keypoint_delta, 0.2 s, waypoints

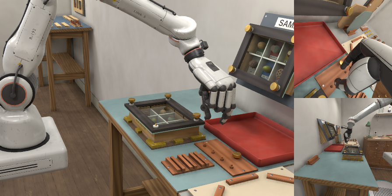R 225 444 1089, -1 100 -2, 74 0 -67, 17, tips 21 39 177, 21 94 178, 9 62 105, -14 57 94, -30 56 84. Base. Camera 555, 0 33 94, 100 -1 0

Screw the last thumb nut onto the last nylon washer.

R528500458503500503502500503t499500500i500499500m500500500r500500500l500500500 B500500500
